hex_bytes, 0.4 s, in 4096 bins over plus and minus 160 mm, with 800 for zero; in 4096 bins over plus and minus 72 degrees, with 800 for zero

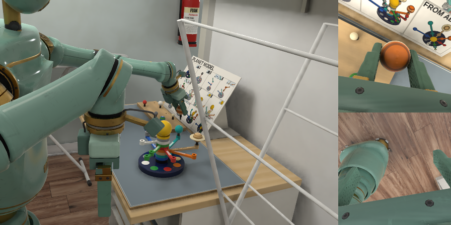R -91 356 516, 0 100 0, 15 0 -99, 110. L 86 503 1332, 39 87 31, 63 0 -78, 39. Base. Camera 601, 2 36 93, 100 -7 0

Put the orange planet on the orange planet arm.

800800800800800800000782AA54A5800800800BC4800800800
